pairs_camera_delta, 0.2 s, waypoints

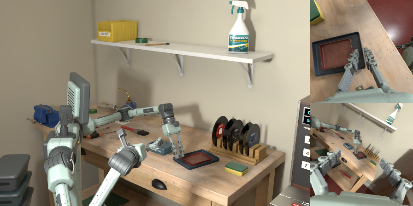R -37 147 1371, 28 -17 94, 93 -19 -31, 116. L 122 258 1866, 27 95 -16, -84 15 -52, 18. Camera 824, 0 -96 -28

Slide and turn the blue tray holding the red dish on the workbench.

L: position x=+0 y=+3 z=+1 rotation rx=+0.0 ry=+0.0 rz=+0.1
